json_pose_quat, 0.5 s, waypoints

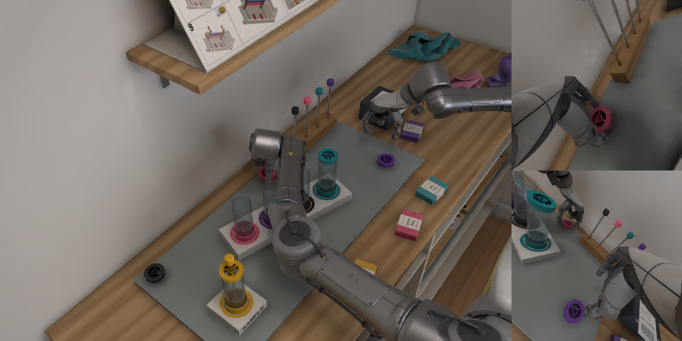R 580 -358 135, 0 0 -100, 98 18 0, 45, tips 12 9 134, 16 93 136, 7 47 80, -11 43 71. L 815 -111 34, 0 0 -100, -77 64 0, 37, tips 12 -13 134, 17 -85 136, 7 -47 80, -11 -44 71. Base. Camera 92 701 1084, 50 -52 -69, -76 -64 -6
{"right": {"position": [0.580, -0.358, 0.135], "rotation": [0.000, 0.639, 0.769, 0.000], "gripper": 0.045, "thumb": [0.012, 0.009, 0.134], "index": [0.016, 0.093, 0.136], "middle": [0.007, 0.047, 0.080], "ring": [-0.011, 0.043, 0.071]}, "left": {"position": [0.815, -0.111, 0.034], "rotation": [0.000, 0.423, -0.906, 0.001], "gripper": 0.037, "thumb": [0.012, -0.013, 0.134], "index": [0.017, -0.085, 0.136], "middle": [0.007, -0.047, 0.080], "ring": [-0.011, -0.044, 0.071]}, "base": [0.000, 0.000, 0.000]}

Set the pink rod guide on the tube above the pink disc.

{"right": {"index": [0.016, 0.092, 0.136], "ring": [-0.011, 0.043, 0.070]}, "left": {"position": [0.815, -0.112, 0.034], "gripper": 0.030, "thumb": [0.013, -0.016, 0.134], "index": [0.016, -0.078, 0.135], "middle": [0.007, -0.048, 0.079]}}
